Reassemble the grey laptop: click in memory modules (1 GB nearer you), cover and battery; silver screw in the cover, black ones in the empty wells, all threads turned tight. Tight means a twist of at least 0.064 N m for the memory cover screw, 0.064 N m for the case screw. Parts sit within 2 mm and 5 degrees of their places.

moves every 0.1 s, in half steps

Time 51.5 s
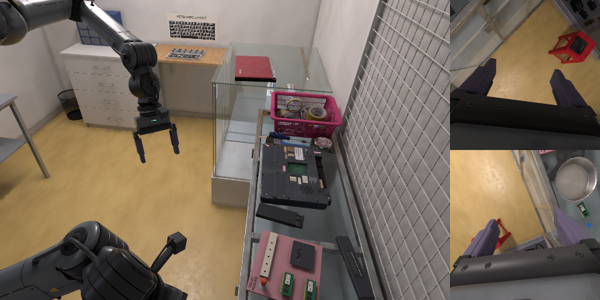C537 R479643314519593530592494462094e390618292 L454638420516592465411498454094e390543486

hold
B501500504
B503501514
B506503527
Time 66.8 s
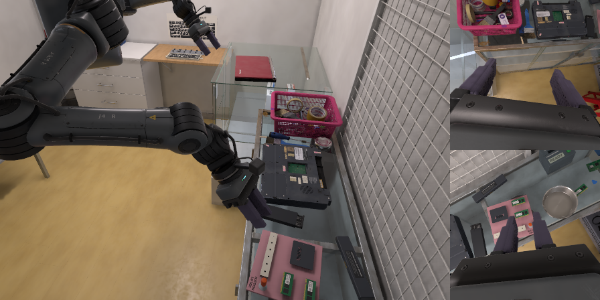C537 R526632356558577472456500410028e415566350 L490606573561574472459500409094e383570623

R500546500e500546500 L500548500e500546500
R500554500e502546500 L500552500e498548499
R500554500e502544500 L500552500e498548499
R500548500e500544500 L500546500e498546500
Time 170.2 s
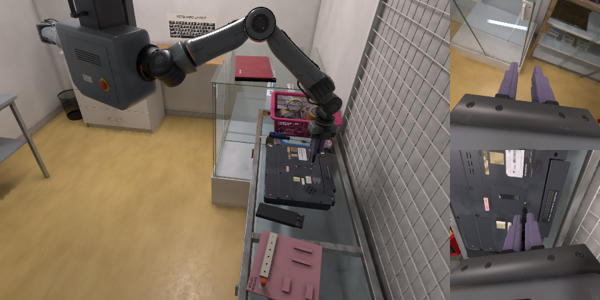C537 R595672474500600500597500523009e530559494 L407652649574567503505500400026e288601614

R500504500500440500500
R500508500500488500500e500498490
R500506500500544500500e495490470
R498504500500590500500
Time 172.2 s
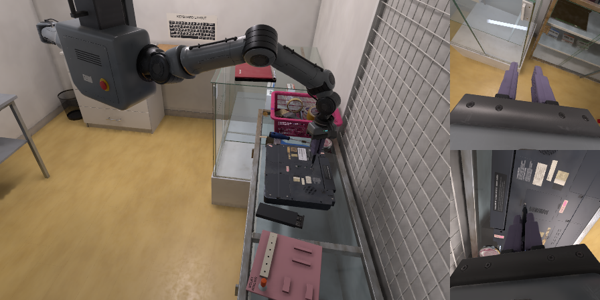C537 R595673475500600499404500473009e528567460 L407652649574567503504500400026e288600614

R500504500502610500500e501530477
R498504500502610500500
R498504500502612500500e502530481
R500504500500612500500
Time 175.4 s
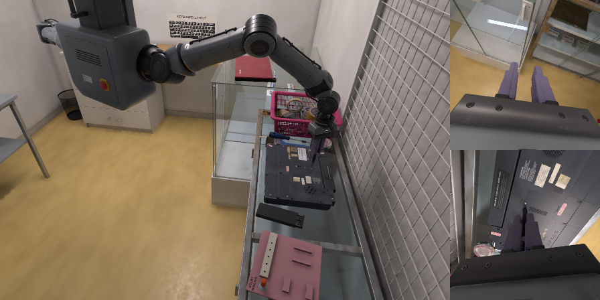C537 R595672475500600500410500456009e528560467 L407652649574567503505500400026e288601614

R498500499500400500500e501480537
R500498500500400498500
R500498500500398500500
R500500498500400500500
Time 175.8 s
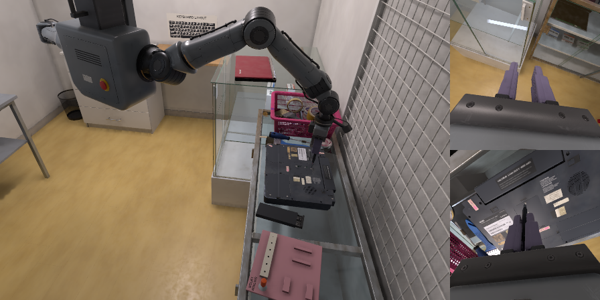C537 R595672475500600500459500409009e528556475 L407652649574567503505500400026e288600614

R500500500500400500500
R500500500500400500500
R502500500500398500500
R502500500500398500500
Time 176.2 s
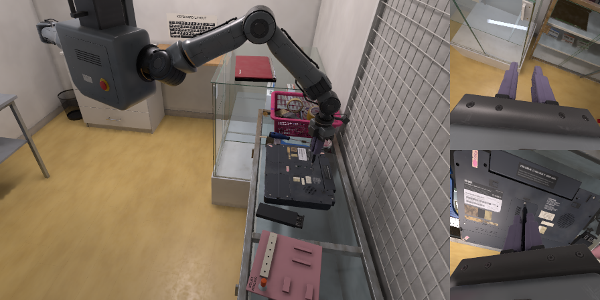C537 R595672475500600500544500410009e529556483 L407652649574567503505500400026e288600614

R501500498500400500500
R500500500502400500500e505508538
R500500500502400500500
R500500500500400500500
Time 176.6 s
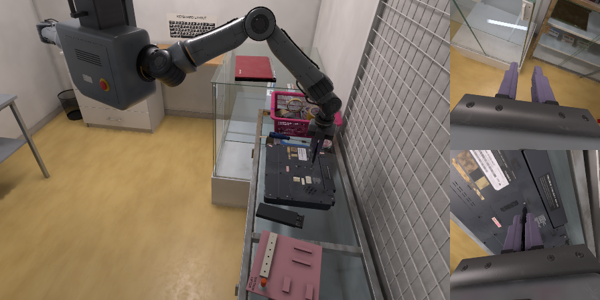C537 R595672474500600500594500467009e530558491 L407652649574567503505500400026e288600614

R500500500500398500500e505512521
R502500500500398500500e502506510
R502500500500406500500e500502500
R500504500500444500500
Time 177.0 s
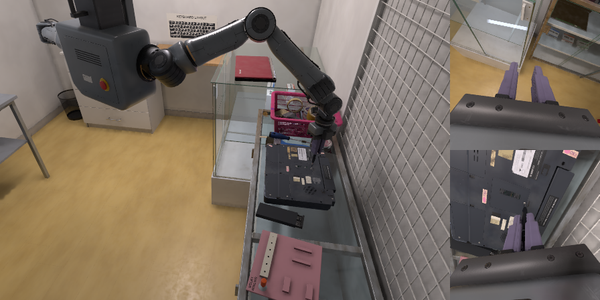C537 R595672474500600500591500542009e530559494 L407652649574567503504500400026e288601614

R498508500500488500500e500498490
R498504500500544500500
R498504500500588500500
R498504500500606500500
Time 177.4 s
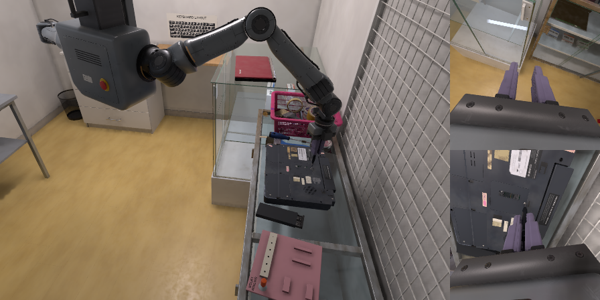C537 R595673474500600500599500517009e530558489 L407652649574567503504500400026e288600614

R498504500502610500500
R498504500502610500500
R498504500500610500500
R498504500500612500500
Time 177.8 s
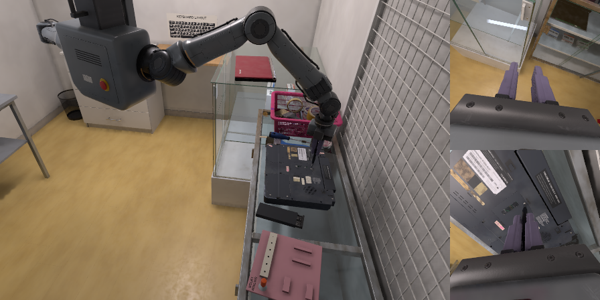C537 R595673474500600500579500438009e529556481 L407652649574567503504500400026e288600614

R498504500502610500500
R498504500502610500500
R499504502500610500500
R500504502500610500500
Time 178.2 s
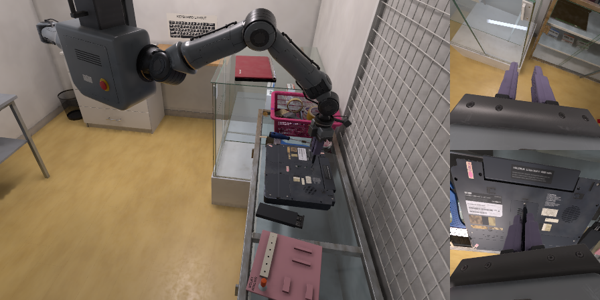C537 R595673475500600500507500400009e528558472 L407652649574567503504500400026e288600614

R500504500500612500500e499516469
R500504500500612500500
R500504500500610500500
R498504500500610500500
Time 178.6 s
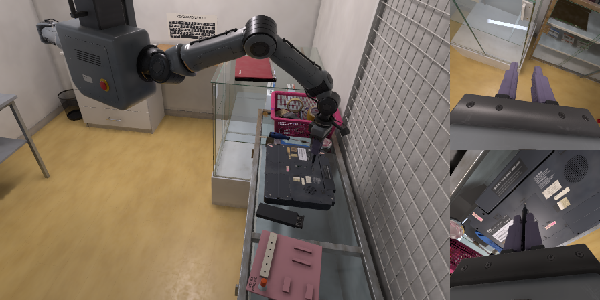C537 R595673475500600499430499428009e528562466 L407652649574567503505500400026e288601614

R498504500502610500500
R500504500502610500500
R500504500500610500500
R500504502500610500500e501530477
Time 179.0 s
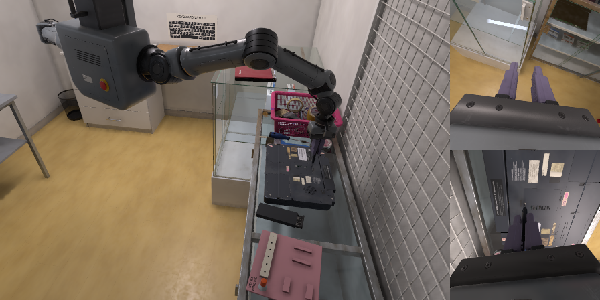C537 R595673475500600500400500504009e528569459 L407652649574567503504500400026e288601614

R500504500500610500500
R500504500500610500500e500528482
R500504500500612500500
R500504500502612500500
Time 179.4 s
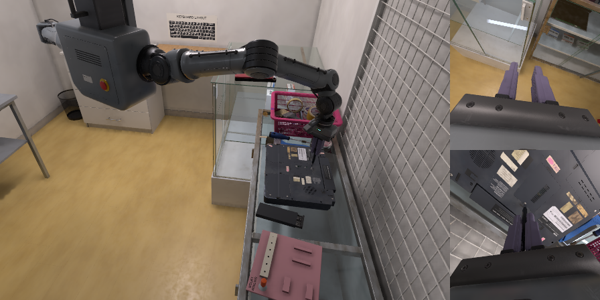C537 R595673475500600499428500570009e529575455 L407652649574567503505500400026e288601614

R500504498502610500500e500532482
R500504498502610500500e500518490
R500504500500610500500
R498504500500610500500e500522492
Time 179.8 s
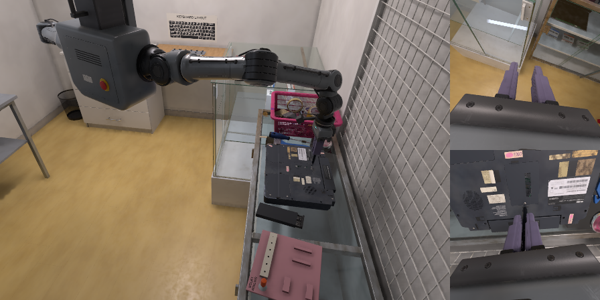C537 R595673475500600500514500599009e529580452 L407652649574567503505500400026e288601614

R498504500500602500500e499510494
R498504500500564500500
hold
hold
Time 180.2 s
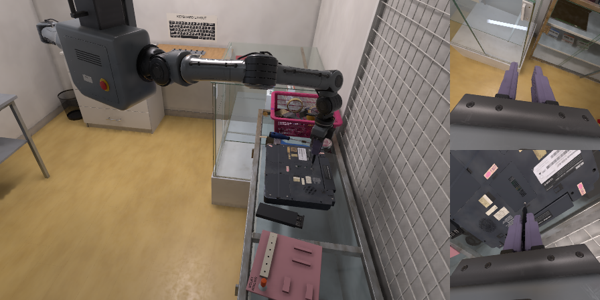C537 R595673475500600500559500581009e528582451 L407652649574567503504500400026e288601614

hold
R500500500
R500496500502494500500
R500496500502454500500e499478506
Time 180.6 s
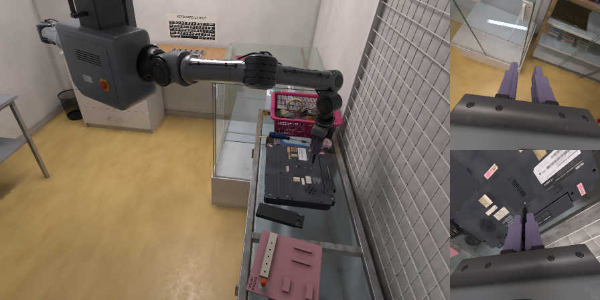C537 R595673475500600500559500581009e528581451 L407652649574567503505500400026e288601614

R502496501500412500500
R502498501498394500500
R500500500500392500500
R498500500500392500500
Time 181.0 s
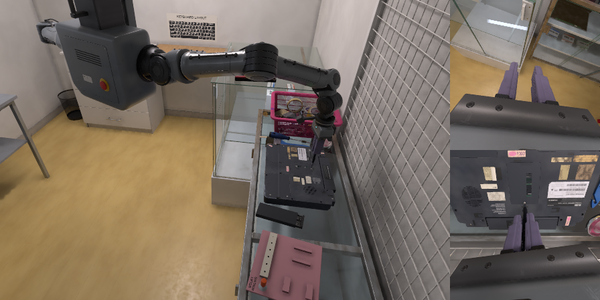C537 R595673475500600500487500599009e528575455 L407652649574567503505500400026e288601614

R500500500500392500500e500462525
R500500500500392500500
R498498500500392500500
R500500500500392500500
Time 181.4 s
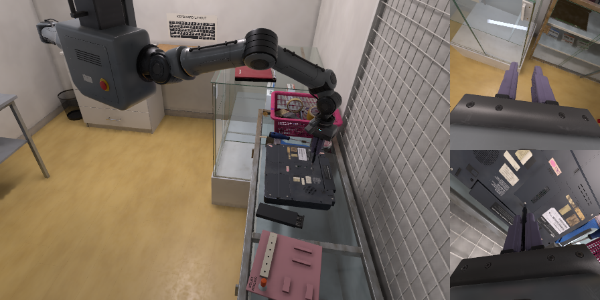C537 R595672475500600500417500556009e528567460 L407652649574567503505500400026e288601614

R500500500500392500500
R500500500500392500500
R500498500500392500500e498472533
R498500500500392500500
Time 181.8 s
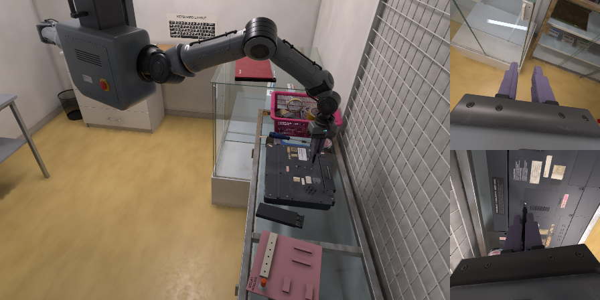C537 R595673475500600500403500476009e528561466 L407652649574567503505500400026e288601614

R500500500500392500500
R500500500500394500500
R500498498502394500500
R500500498502392500500
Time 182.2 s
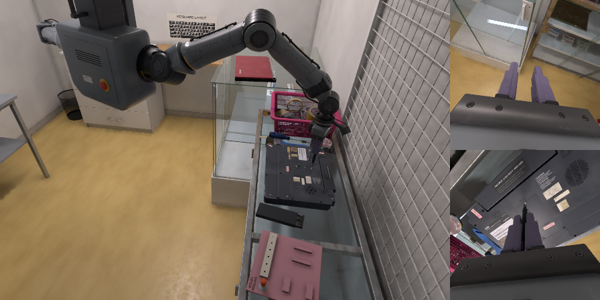C537 R595672475500600500452500412009e528557473 L407652649574567503505500400026e288601614

R500500500500392500500e504490542
R500500500500392500500
R500500500500392500500
R500500498500392500500
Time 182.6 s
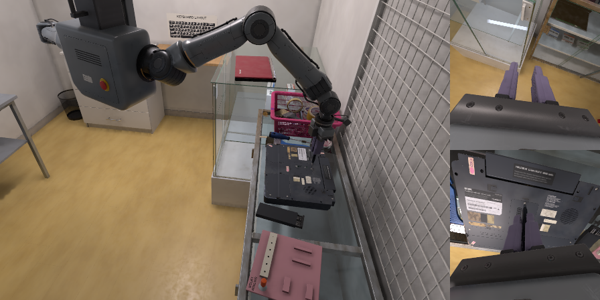C537 R595673475500600500533500406009e529556482 L407652649574567503504500400026e288600614

R502498500502392500500
R502500501502392500500
R502500500500392500500
R500500500500392500500e508516541
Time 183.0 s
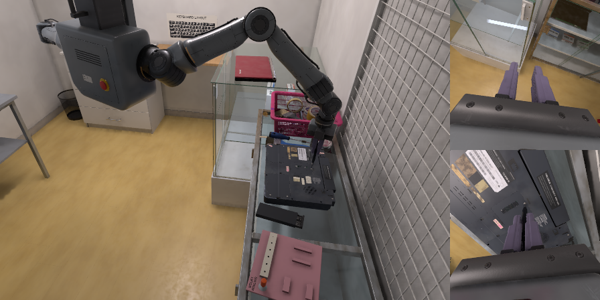C537 R595673474500600500588500452009e530557489 L407652649574567503505500400026e288601614

R500500500500392500500e506514532
R500500500500392500500e503506512
R502500500500400500500e502502500
R502504500500438500500
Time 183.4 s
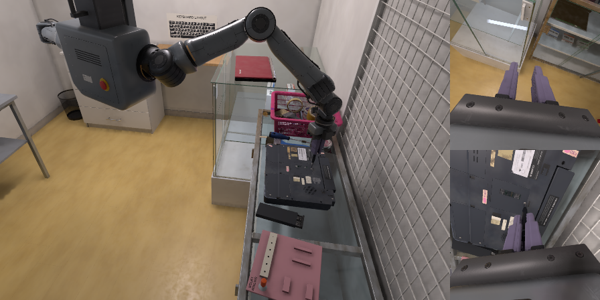C537 R595672474500600500594500533009e530559494 L407652649574567503504500400026e288600614

R498508500500488500500e500502492
R498506500500544500500
R498504500502588500500
R498504500502606500500
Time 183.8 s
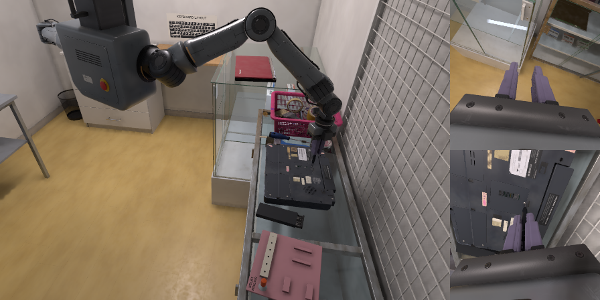C537 R595673474500600500599500517009e530558490 L407652649574567503505500400026e288601614

R498504500502610500500
R498504500500612500500
R499504502500612500500
R499504502502612500500
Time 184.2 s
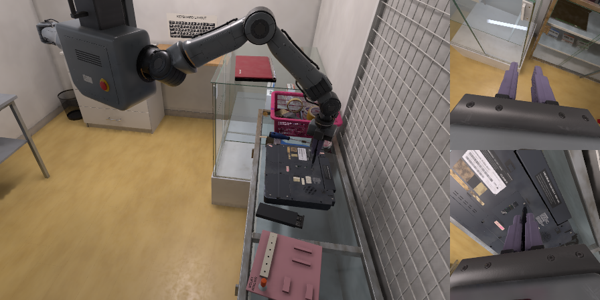C537 R595673474500600499585500447009e529557481 L407652649574567503504500400026e288601614

R496504501502612500500
R496504501500610500500
R498504500500610500500
R498504500500612500500
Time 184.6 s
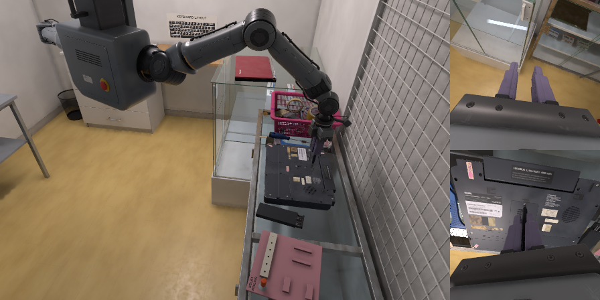C537 R595673475500600500507500400009e528558473 L407652649574567503504500400026e288601614

R499504502500612500500e500516467
R499504502502610500500
R498504500502610500500
R498504500502612500500
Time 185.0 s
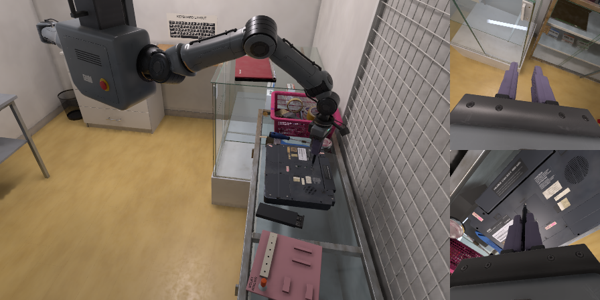C537 R595673475500600500431500428009e528562465 L407652649574567503504500400026e288600614

R499504502500612502500
R500504502500610502500e503530479
R500504500502610500500
R498504500502612500500
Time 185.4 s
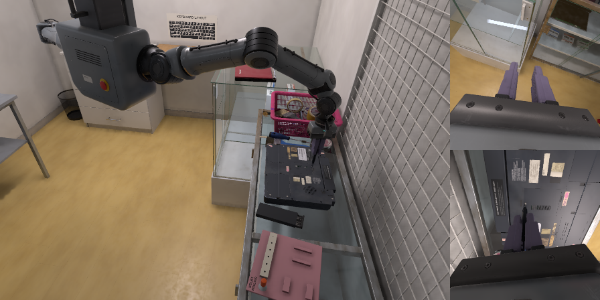C537 R595673475500600500400500503009e528568459 L407652649574567503505500400026e288601614

R498504500500612500500
R498504500500610500500e503526485
R500504500502610500500
R500504500502610500500
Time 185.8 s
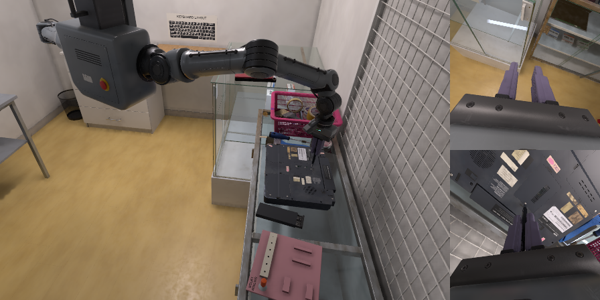C537 R595673475500600500436500577009e528574455 L407652649574567503504500400026e288600614

R500504500502610500500
R500504500502612500500e500522490
R500504500500612500500e502512500
R498504500500610500500
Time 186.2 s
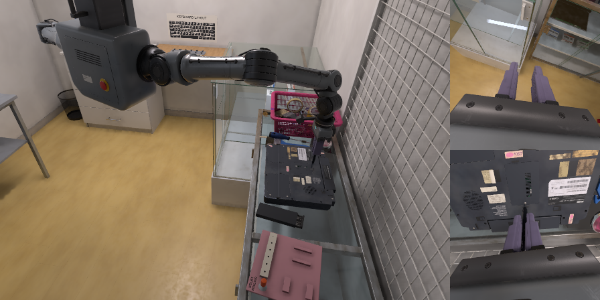C537 R595673474500600500504500600009e529580453 L407652649574567503505500400026e288601614

R498504500502602500500e500522490
R498504500502564500500
hold
R500504502
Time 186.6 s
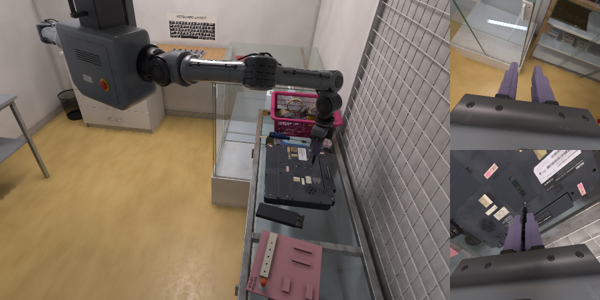C537 R595673474500600500559500581009e528582451 L407652649574567503504500400026e288600614

R500504502500502500500
hold
hold
hold
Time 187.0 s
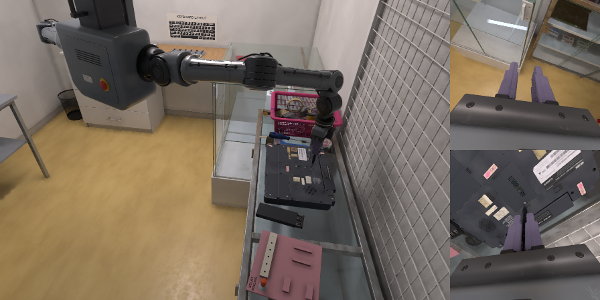C537 R595673474500600500559500581009e528582451 L407652649574567503505500400026e288600614

R500500500
R500496500500494500500
R500496500500454500500
R500496502500412500500e501470512
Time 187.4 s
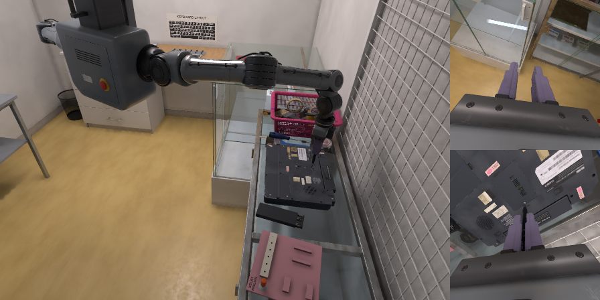C537 R595673475500600500553500585009e528581452 L407652649574567503505500400026e288601614

R500498502500396500500
R500500500500392500500
R500500500500392502500
R500500500500392500500e501466522
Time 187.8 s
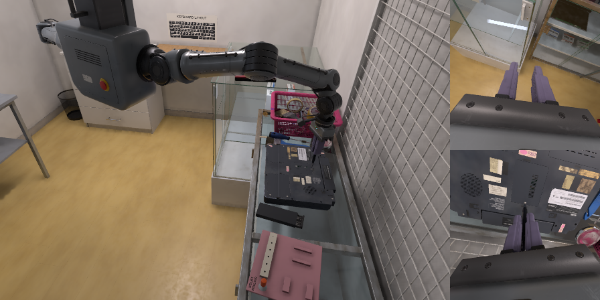C537 R595673475500600500477500597009e528574455 L407652649574567503504500400026e288600614

R499500502500392500500
R498498500500392500500
R500498500500392500500
R500500500500392500500e499468529
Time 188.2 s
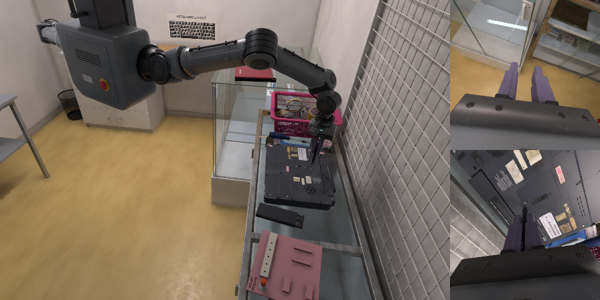C537 R595672475500600500408500538009e528567460 L407652649574567503505500400026e288601614

R500500500500392500500
R500500500500394500500
R500500500500392500500
R500500500500392500500
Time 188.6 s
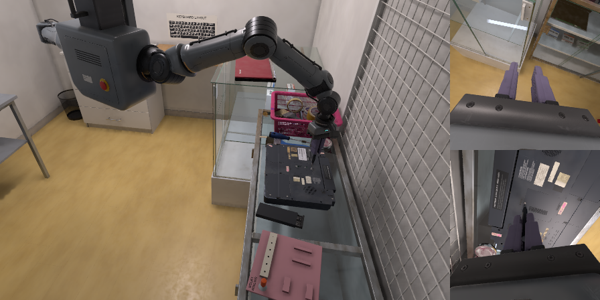C537 R595673475500600500410500457009e528561467 L407652649574567503505500400026e288601614

R500500500502392500500e500478535
R500500498502392500500
R500498498500392498500
R500500500500394500500
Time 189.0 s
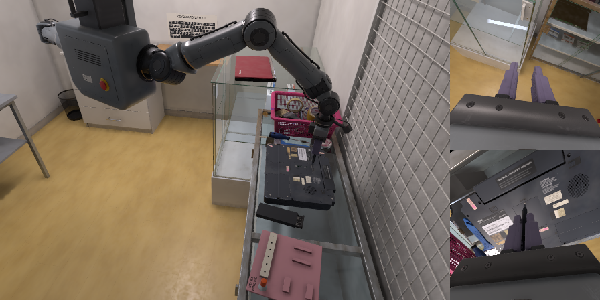C537 R595673475500600500471500404009e528557475 L407652649574567503504500400026e288600614

R500500500500394500500
R500500498500392500500
R500500500500392500500
R502500500500392500500
